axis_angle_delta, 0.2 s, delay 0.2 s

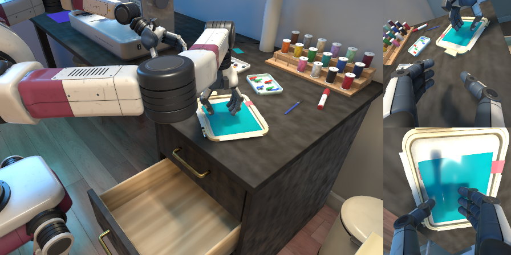R 720 -374 406, 7 -5 -100, 85 -52 9, 46, tips 0 -34 145, 23 30 147, 0 30 147, -23 30 147. L 753 -115 477, 28 -78 -56, -92 -6 -38, 52, tips 0 36 145, 23 -34 147, 0 -34 147, -23 -34 146. Camera 158 -850 889, 54 59 -61, 74 -67 0

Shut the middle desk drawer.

right position: -2.7 1.6 5.0; rotation: 0.56 0.83 -0.02 3.1; gripper: 4.3; thumb: 0.0 0.1 0.0; index: 0.0 0.0 0.0; middle: 0.0 0.0 -0.1; ring: 0.0 0.0 0.0
left position: 0.0 0.0 0.0; gripper: 5.3; thumb: 0.0 0.0 0.0; index: 0.0 0.0 0.0; middle: 0.0 0.0 0.0; ring: 0.0 0.0 0.1
